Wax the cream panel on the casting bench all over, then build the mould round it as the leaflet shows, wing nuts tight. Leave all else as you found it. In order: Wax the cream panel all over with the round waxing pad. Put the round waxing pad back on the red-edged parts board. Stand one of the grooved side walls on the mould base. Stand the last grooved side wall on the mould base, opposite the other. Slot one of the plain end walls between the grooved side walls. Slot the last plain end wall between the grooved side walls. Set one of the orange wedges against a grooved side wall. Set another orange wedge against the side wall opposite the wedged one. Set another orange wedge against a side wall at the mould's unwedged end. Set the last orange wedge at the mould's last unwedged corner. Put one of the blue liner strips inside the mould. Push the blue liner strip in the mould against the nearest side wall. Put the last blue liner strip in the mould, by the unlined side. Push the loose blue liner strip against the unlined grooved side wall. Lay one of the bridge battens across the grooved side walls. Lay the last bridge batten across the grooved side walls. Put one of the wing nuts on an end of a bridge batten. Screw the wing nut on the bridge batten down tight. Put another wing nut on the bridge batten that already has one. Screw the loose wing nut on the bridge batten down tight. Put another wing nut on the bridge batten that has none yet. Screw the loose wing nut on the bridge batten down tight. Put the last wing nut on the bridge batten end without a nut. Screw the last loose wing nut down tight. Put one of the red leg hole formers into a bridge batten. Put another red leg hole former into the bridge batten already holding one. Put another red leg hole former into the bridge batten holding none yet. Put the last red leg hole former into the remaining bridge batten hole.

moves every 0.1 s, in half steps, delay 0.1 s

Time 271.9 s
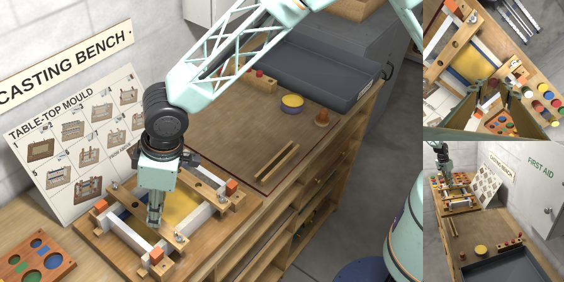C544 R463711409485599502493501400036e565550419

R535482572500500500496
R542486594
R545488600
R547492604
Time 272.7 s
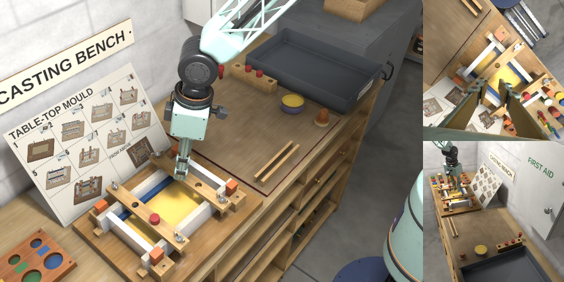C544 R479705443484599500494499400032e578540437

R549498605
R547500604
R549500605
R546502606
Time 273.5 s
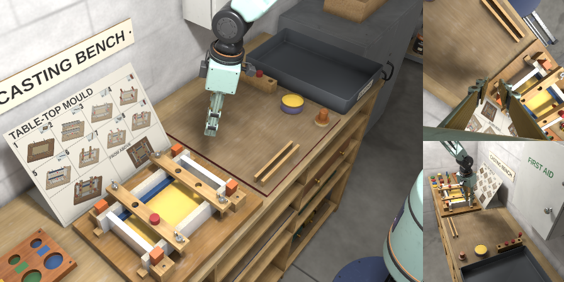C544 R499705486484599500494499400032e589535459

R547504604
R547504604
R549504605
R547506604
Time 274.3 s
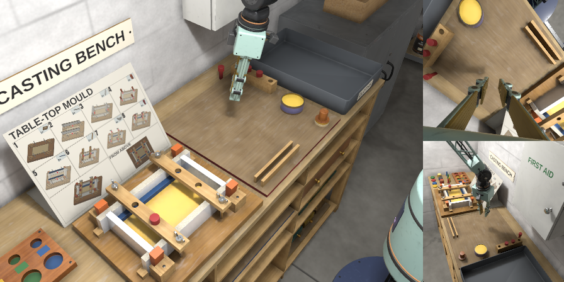C544 R518706529484599500494499400032e598537481

R549508605
R546508606
R547512604
R547514604
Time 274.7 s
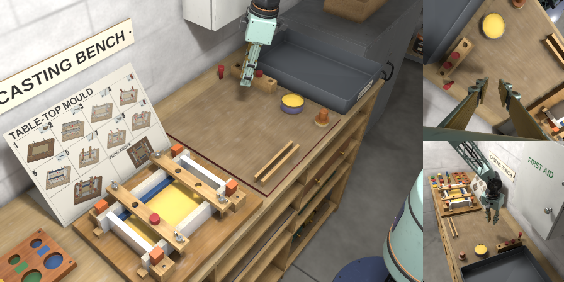C544 R528708550484599500494499400032e602540493

R547514604
R546516603
R543522599
R536524585
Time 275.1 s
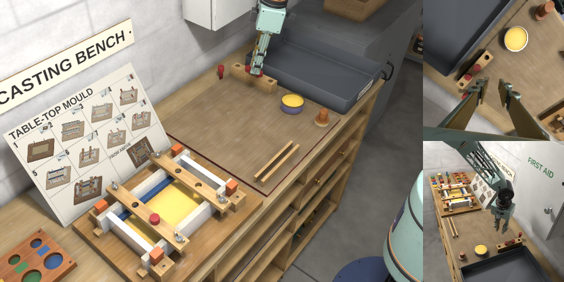C544 R538710571484599500494499400032e606545506

R528526561
R513528535
R504530512
R499526502
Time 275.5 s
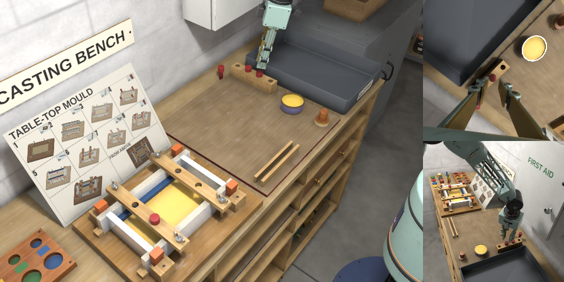C544 R544716585484599500494499400032e607550516

R498516499
hold
R500502500500500500500
hold
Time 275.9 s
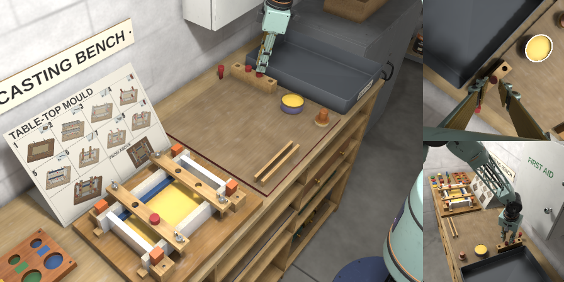C544 R544719585485599501493500400032e606551517

hold
R499508497
R499516497
R498526499
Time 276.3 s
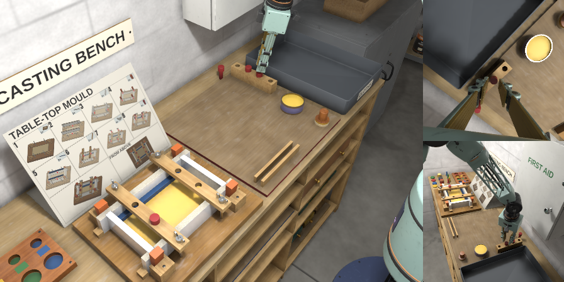C544 R544720585485599501494500400032e606552517

R500530500
R500526500
R500516500
R500506500
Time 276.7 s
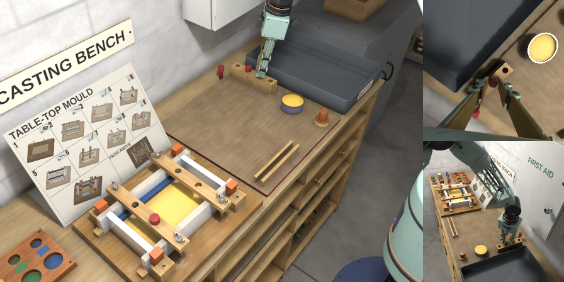C544 R544725585485599501493500400032e604554520

hold
hold
R500500500500500500486
hold
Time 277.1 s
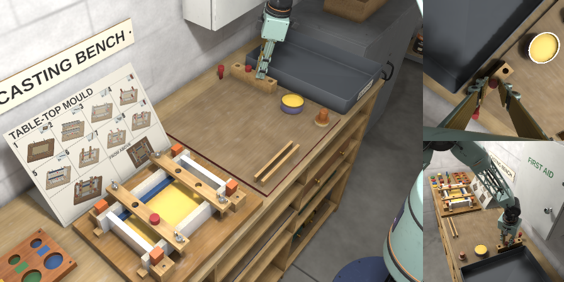C544 R544726585485599501493500400032e603555520

hold
hold
hold
hold
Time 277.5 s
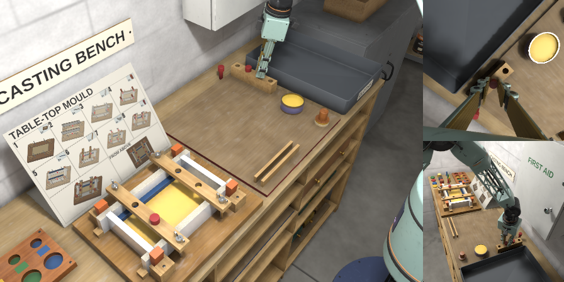C544 R544726585485599501493500400024e603555520

R500496500
R500488500
R500474500
R500454500
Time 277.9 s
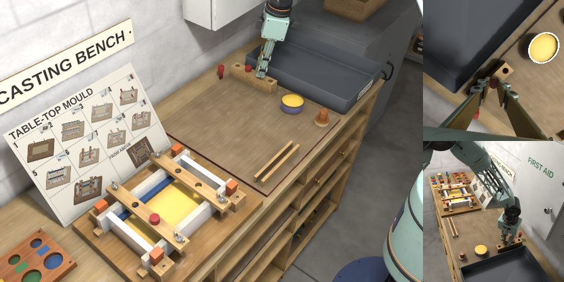C544 R544725585485599501493500400024e604554520

R499438497
R493434486
R482438472
R468444446
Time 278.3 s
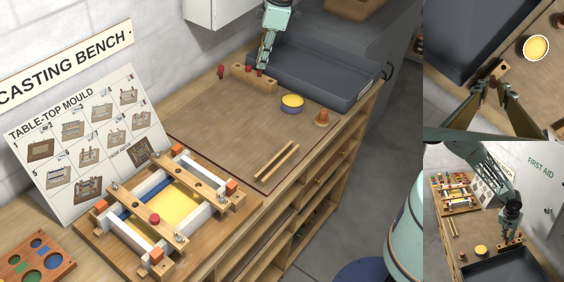C544 R544714584484599501493500400024e607549514

R456450424
R447460412
R443468407
R445474405
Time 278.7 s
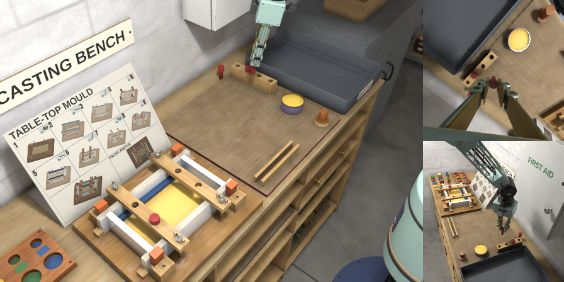C544 R535704570485599502493501400024e606542502

R445478405
R443480404
R443482404
R443484404
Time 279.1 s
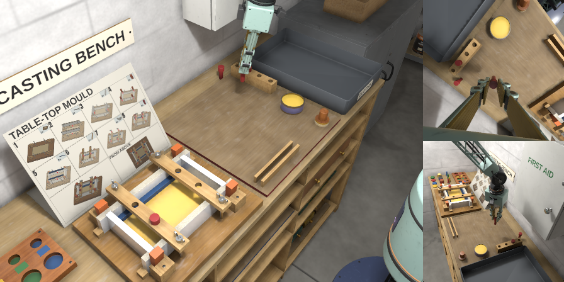C544 R524699551485599503493502400024e603537489

R443486404
R441488403
R441488403
R443490404
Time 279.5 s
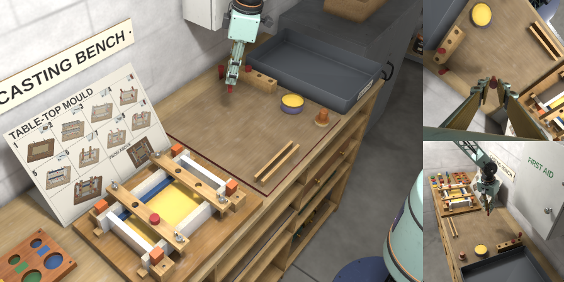C544 R512696531486599502493501400024e599535478

R441492403
R441492403
R441492403
R443494404
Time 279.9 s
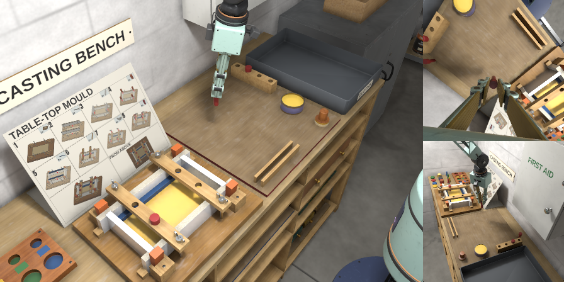C544 R501694511485599502493501400024e594535468

R444494402
R444496402
R442496401
R441498403
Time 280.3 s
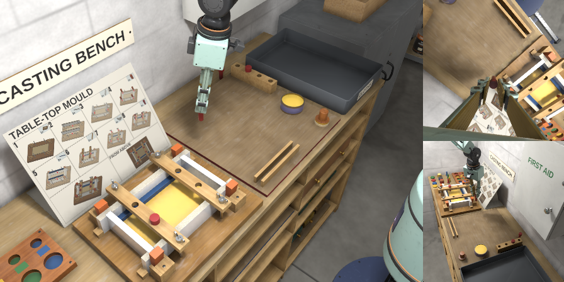C544 R489692491486599502493501400024e589535459

R441498403
R443498404
R445500405
R443500404
